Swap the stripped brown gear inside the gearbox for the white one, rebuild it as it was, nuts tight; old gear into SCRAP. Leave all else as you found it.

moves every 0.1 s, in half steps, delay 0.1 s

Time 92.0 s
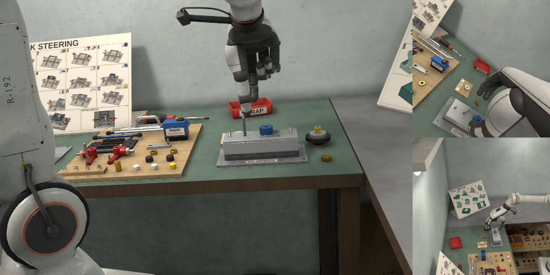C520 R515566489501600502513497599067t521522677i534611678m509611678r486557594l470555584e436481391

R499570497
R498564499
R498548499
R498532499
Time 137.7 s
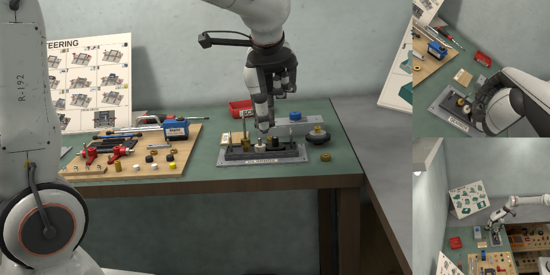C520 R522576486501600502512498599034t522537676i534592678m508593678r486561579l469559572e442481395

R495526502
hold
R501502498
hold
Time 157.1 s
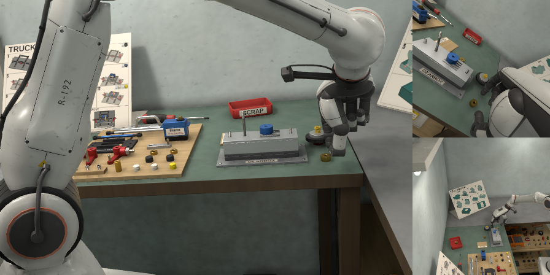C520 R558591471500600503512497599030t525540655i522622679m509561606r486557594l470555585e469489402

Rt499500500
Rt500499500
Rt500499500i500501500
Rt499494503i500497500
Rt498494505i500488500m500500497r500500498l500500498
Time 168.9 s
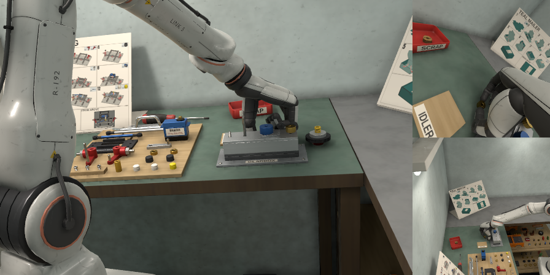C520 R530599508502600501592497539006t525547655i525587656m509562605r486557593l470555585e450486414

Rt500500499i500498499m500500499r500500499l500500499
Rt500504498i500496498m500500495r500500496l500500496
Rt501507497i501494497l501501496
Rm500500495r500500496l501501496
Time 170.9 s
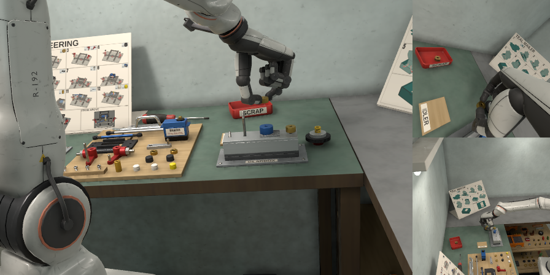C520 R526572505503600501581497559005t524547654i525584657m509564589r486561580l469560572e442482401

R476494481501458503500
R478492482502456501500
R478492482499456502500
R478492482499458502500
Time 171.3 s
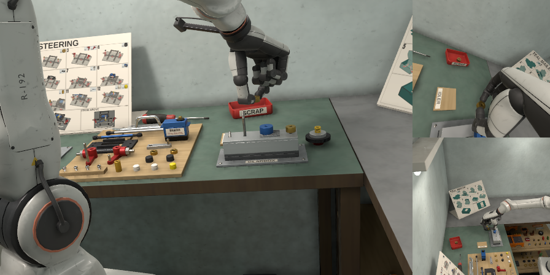C520 R521570502502600502557497582005t524547654i525584657m509564589r486561580l469560572e439481395

R476494481501456503500
R476494481501456503500
R474492480501452503500
R471490478501446503500
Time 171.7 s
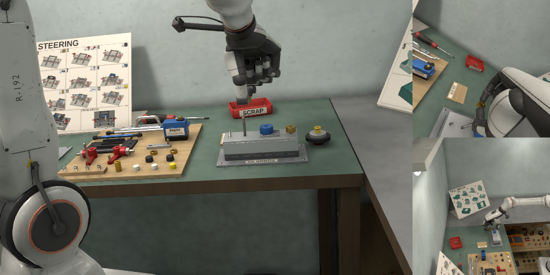C520 R516568498502600503527497596005t524547654i525584657m509564589r486561580l469560572e438481394

R469490477501442503500
R466490474498436504500
R463492472498430504500
R467508476498440504500
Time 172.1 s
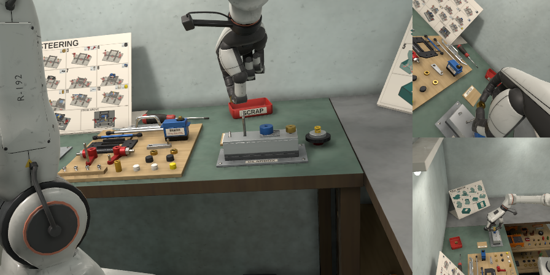C520 R509565493501600504481497598005t524547654i525584657m509564589r486561580l469560572e440481395

R479530485497460505500
R488550492495482504500
R496562495496494503500
R497558496
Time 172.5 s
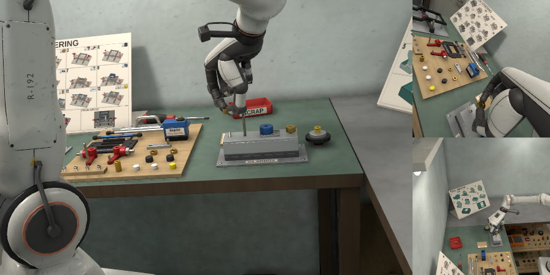C520 R505573490500600503457497590005t524547654i525584657m509564589r486561580l469560572e446482399

R499544497
R499524497
hold
hold
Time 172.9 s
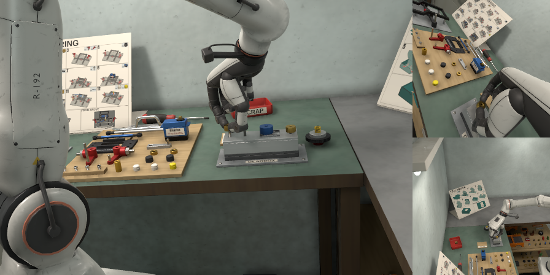C520 R505581490499600502457497590005t524547654i525584657m509564589r486561580l469560572e448483401

R500498500
R500502500
R500508500
R501510498
R501508498
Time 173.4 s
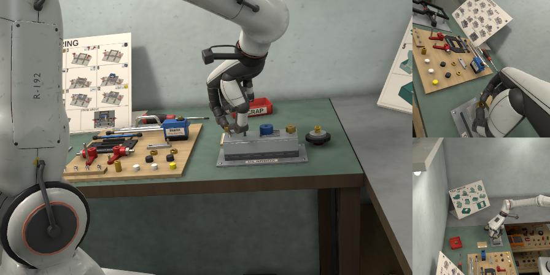C520 R505582490499600502457497590005t524547654i525584657m509564589r486561580l469560572e449483401

hold
R498500499
hold
hold
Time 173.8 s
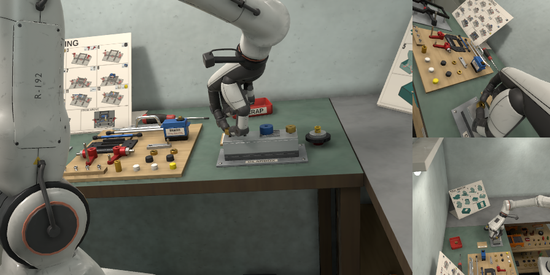C520 R505583490499600502457497590005t524547654i525584657m509564589r486561580l469560572e449483401

R500504500
R501506498
R499504497
hold
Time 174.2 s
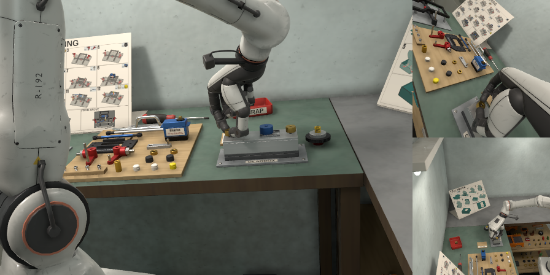C520 R505584490499600502457497590005t525547655i525584656m509564589r486561580l469560572e449483402

R500500500
hold
Rt501505498i501495497
Rt500502499i500498499
Rt500499500i500501500
Rt500499500i500501500
Rt500498500i500502500
Rt500498500i500502500
Rt500495500i499506500m500499502r500499502l500499502
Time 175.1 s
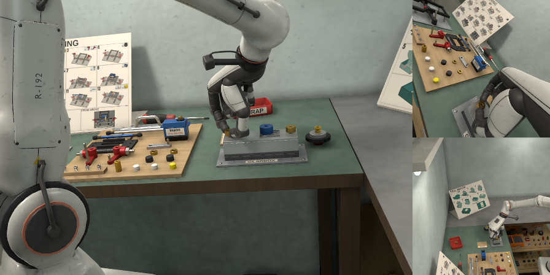C520 R505584490499600502457497590008t525545655i525585656m509564589r486561580l469560572e449483402

Rt500496500m500499508r500498506
Rt500498500m500497511r500498504l501498505
Rm499498510r500498509l502497508
R498496499t500501500m499500507l501499505
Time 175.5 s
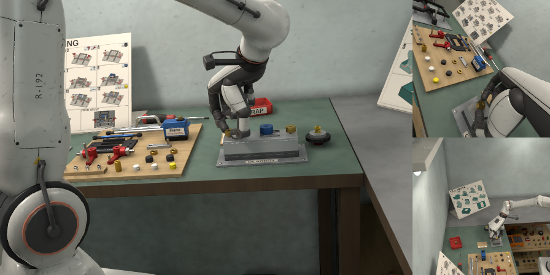C520 R505584490499600502457497590014t525541655i524591656m509562597r486559584l468558575e449483402

R498478499m500501504r500499506l500501504
R499460497m500501503r500500503l500500502
R499452497r500500502l500500502
R501458498l500499502
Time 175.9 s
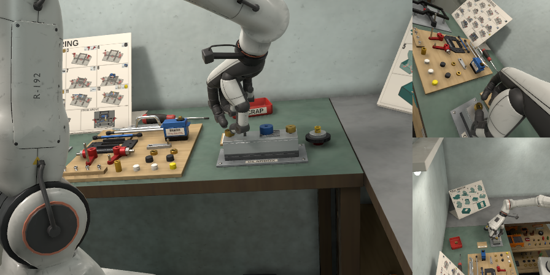C520 R505580490499600503457497590013t525542655i524592656m509562604r486557592l469557582e448483400

R500474500l501499501
Rl501499501
Rl501499501
hold
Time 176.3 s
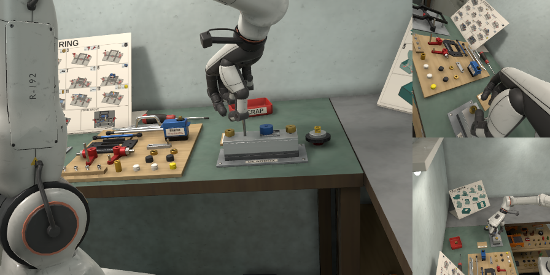C520 R505574490499600502457497590013t525542655i524592656m509562605r486557593l470556584e447482399

hold
Rt500496506i499506508m500500507
Rt500481517i500523519m498507532
Rt500465521i504541520m497539561
Rt499456513i505544509m500571559
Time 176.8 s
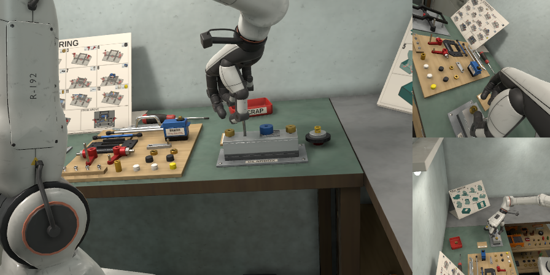C520 R505574490499600502457497590026t525534664i523603668m507562619r486557594l470555584e447482400

Rt497463502i506523501m502569533
Ri506510498m502546508
Ri505504499m501521500
Ri502504499m500509500
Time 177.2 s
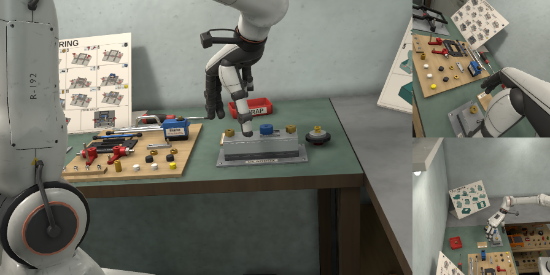C520 R505574490499600502457497590135t522486675i531645678m509640678r486557594l470555584e447482400

hold
hold
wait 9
R498502499502520501500t500508502i500495501m500498500
R498504499502540501500t500514502i500489501m500493500
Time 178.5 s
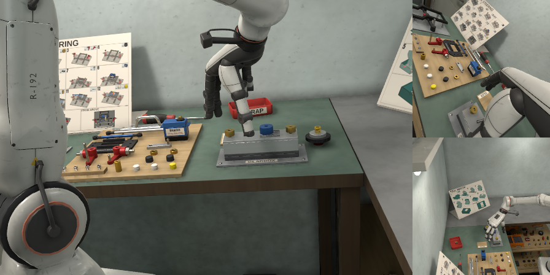C520 R505574490499600502457497590136t522484675i534649677m509649678r486557594l470555584e447482400

R497506496501552498500t500517501i500486501m500488500
R497506496501556498500t500512500i500488500m500488500
R496506498501558498500t500510500i500488500m500488500
R496504500501556498500t500512500i500489500m500488500
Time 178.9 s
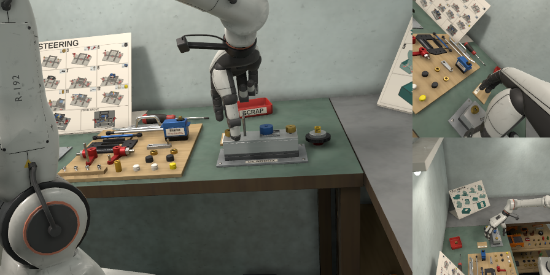C520 R505576490499600503491497600111t522502677i533633678m509637678r486557594l470555584e438481393

R496504498501552498500t500514500i500488500m500488500
R498504499502542496500t500511500i500488500m500488500
R500502500502524496500t500509500i500488500m500488500
Rt500509500i500488500m500488500
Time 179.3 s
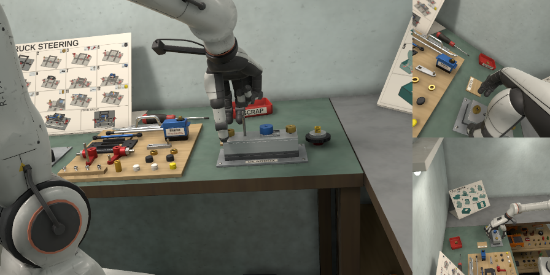C520 R504577490500600503530497595080t522517677i533617678m509621678r486557594l470555584e430481386

R500498500t500508500i500488500m500488500
Rt500509500i500495500m500488500
Rt500507500i500495500m500495500
Rt500503500m500495500
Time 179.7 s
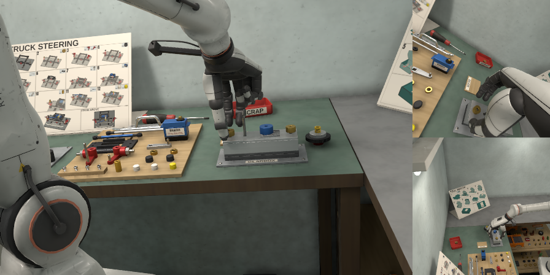C520 R504577490501600503533497594054t522528677i533603678m509605678r486557594l470555584e430481385

Rt500499500i500499500m500499500
R499500502t500504499i500497499m500496499r500500499l500500499
R504500513t500502500i500499500m500499500r500500501l500501500
R509500527t500506499i500497499m500497499r500500498l500501499
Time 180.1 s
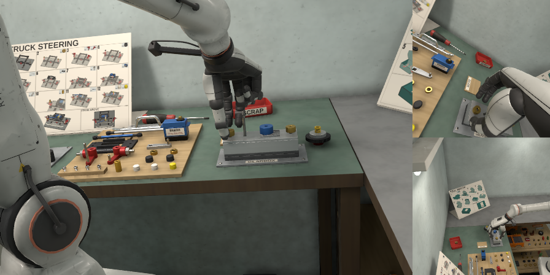C520 R504577490501600503533497594047t522532677i533600678m509601678r486557593l470555584e430481385

R499500529t500499500i500501500m500500501r500500501l500500501
R485498524m500501500
R488498528500500500500t501504500r500500501
R499500529t501507500
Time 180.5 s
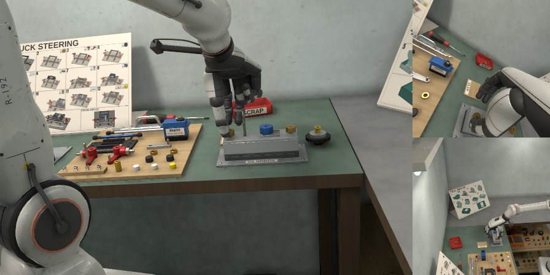C520 R504577495501600503533497594050t521528677i533599678m509600678r486557594l469556585e432481388

R512500524t500508499
R523500516t498509499
R531500505t496508499
R533502492t492506499
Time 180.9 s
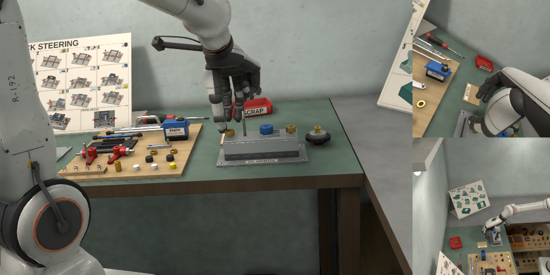C520 R505577501500600502533498594046t527532677i533600678m509601678r486557594l469556585e436481392

R526502480t490501499
R514502473t493497500
R500500469t495493501
R488500471t498491501
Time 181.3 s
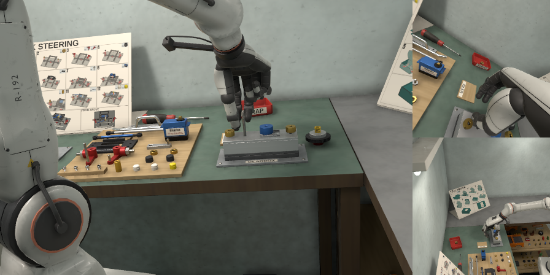C520 R510578498500600503533497594037t520542675i533600678m509601678r486557594l469556585e437481392

R478500482t502492501
R471502492t504493501
R470502505t506494502
R473502518t507497502
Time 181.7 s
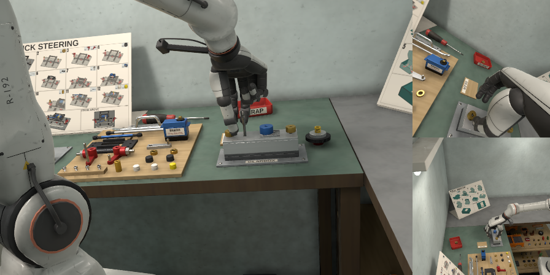C520 R508577494501600503533497595044t515534675i533600678m509601678r486557594l469556585e433481388

R485502526t508500501
R498502530t506505500
R511500526t503507499
R522500518t500509499
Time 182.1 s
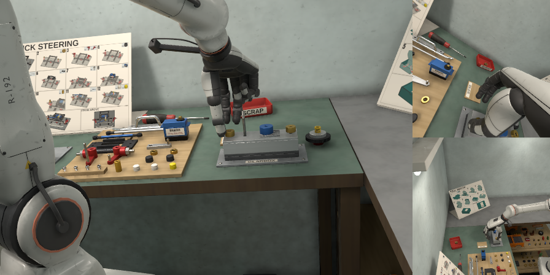C520 R503578498501600502533498595053t524525678i533600678m509601678r486557594l469556585e434481390

R529498504t498509499
R533500492t494506499
R528500481t492504499
R519500472t489498500
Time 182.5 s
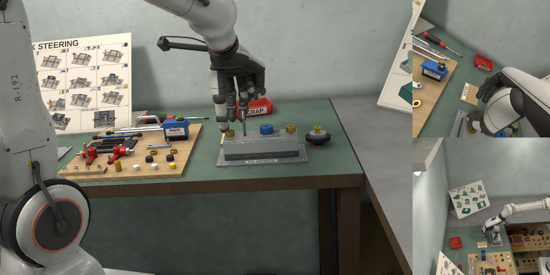C520 R508578501500600502533498594041t533538676i533600678m509601678r486557594l469556585e437481393

R502500470t490494501
R488502471t490489502
R477504479t494485502
R470504489t499487502
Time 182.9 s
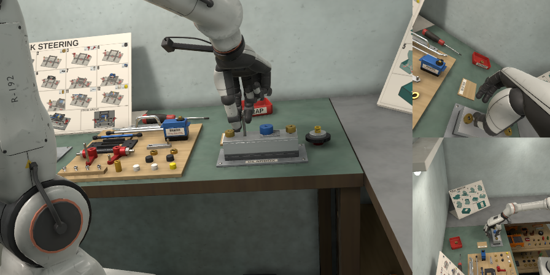C520 R509577495501600503533497594037t517541675i533600678m509601678r486557594l469556585e435481390

R470502505t503489502
R474502516t505494501
R485502524t507499501
R499500529t506503500
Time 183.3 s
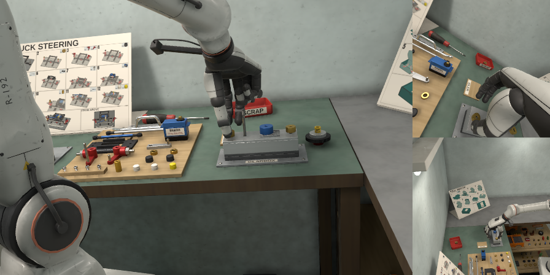C520 R504578496501600503533497595054t516525677i533600678m509601678r486557594l469556585e433481388

R512500524t505507500
R522500518t503511499
R530500507t499513499
R534500495t495513498
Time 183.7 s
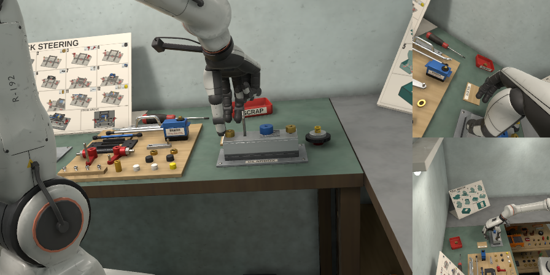C520 R505578500500600502533498594055t528524678i533600678m509601678r486557594l469556585e436481392

R530500481t492508499
R522500471t490502500
R503502468t490497500
R488504471t490492501
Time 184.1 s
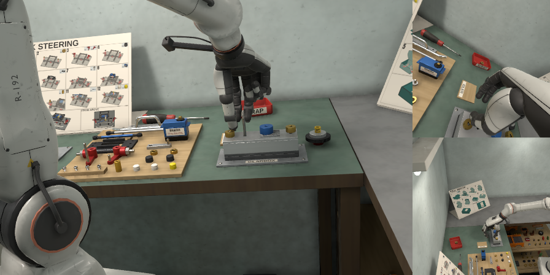C520 R510578498500600503533497594035t527543675i533600678m509601678r486557594l469556585e437481392

R477504479t492486502
R470502489t498486502
R470502502t502487502
R475504514t504491502
